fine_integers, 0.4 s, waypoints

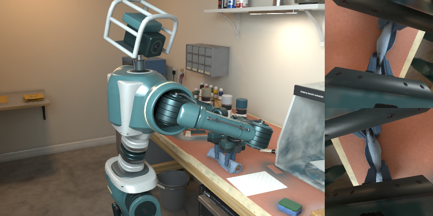R 440 -52 21, -5 14 -99, 100 -2 -6, 15. L 442 29 21, -8 -14 -99, -100 1 8, 14. Base. Camera -397 -1104 668, 41 87 -28, 90 -43 -1
44003,-5223,2071,-21462,-21021,-881,1508,44198,2901,2122,21091,-21099,713,1377,0,0,0

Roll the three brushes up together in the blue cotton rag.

45215,-4869,5395,-22794,-23016,-5350,1004,45536,3514,5565,22454,-23101,5130,1012,2,22,0
